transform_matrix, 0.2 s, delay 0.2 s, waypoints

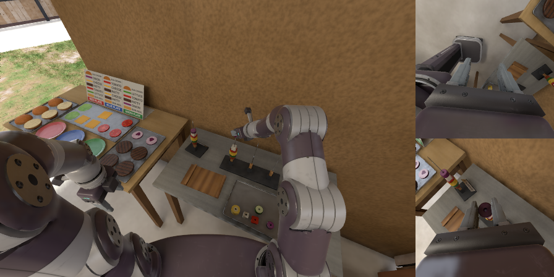R 634 -143 302, 63 30 -71, 43 -90 0, 31. L 245 311 382, 0 0 -100, 100 -9 0, 60. Base. Camera 23 1 908, 68 1 -73, 1 -100 0
right matrix: 0.643 0.431 0.634 0.634 0.307 -0.903 0.302 -0.143 0.702 0.001 -0.713 0.302; gripper: 0.031
left matrix: 0.092 0.996 -0.004 0.245 0.996 -0.092 -0.002 0.311 -0.002 -0.004 -1.000 0.382; gripper: 0.060
base: 0.000 0.000 0.000

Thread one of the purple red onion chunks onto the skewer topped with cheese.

right matrix: 0.647 0.427 0.632 0.634 0.312 -0.904 0.292 -0.143 0.696 0.009 -0.718 0.252; gripper: 0.028
left matrix: 0.096 0.995 -0.001 0.245 0.995 -0.096 -0.001 0.310 -0.001 -0.001 -1.000 0.382
